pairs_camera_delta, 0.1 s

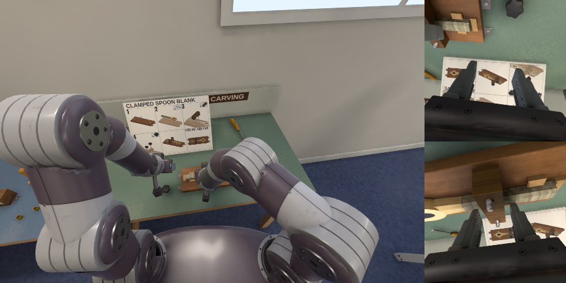R -33 142 793, -9 4 99, -99 13 -10, 48. L -195 104 692, 0 17 98, -100 0 0, 60. Base. Head 0 50. Camera 767, 0 -64 -77

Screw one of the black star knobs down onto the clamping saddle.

R: position x=+4 y=-8 z=-19 rotation rx=+0.2 ry=-0.3 rz=+0.0 | L: position x=-11 y=+24 z=+11 rotation rx=-13.9 ry=-0.7 rz=-0.1 | base forward=+0 left=+0 turn_left=+0.0 | head pan=-0.1 tilt=-0.1
